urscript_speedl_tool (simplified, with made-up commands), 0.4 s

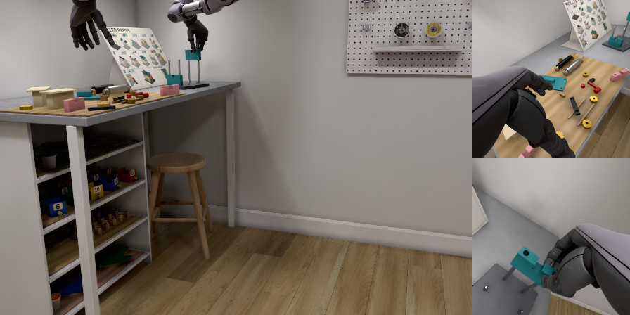R -183 31 2161, 1 100 3, 49 -3 87, 11, tips 15 33 124, 22 60 125, 5 59 125, -12 43 56, -28 40 51. L -404 -5 1430, 33 91 26, 66 -3 -75, 96, tips 15 12 123, 26 -105 124, 5 -106 125, -16 -106 122, -40 -102 103. Base. Camera 998, 0 24 97, 100 1 0

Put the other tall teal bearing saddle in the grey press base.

right: speedl(in_tool([-0.001, -0.002, 0.021, 0.00, 0.00, 0.00]), a=5)
right: rq_move(255)
right: set_thumb([0.000, 0.000, 0.000])
right: set_index([0.000, 0.000, 0.000])
right: set_middle([0.000, 0.000, 0.000])
right: set_ring([0.000, 0.000, 0.000])
right: set_little([0.000, 0.000, 0.000])
left: speedl(in_tool([0.000, 0.000, 0.000, 0.00, 0.00, 0.00]), a=5)
left: rq_move(0)
left: set_thumb([0.000, 0.000, 0.000])
left: set_index([0.000, 0.000, 0.000])
left: set_middle([0.000, 0.000, 0.000])
left: set_ring([0.000, 0.000, 0.000])
left: set_little([0.000, 0.000, 0.000])
set_base([0.000, 0.000, 0.000])
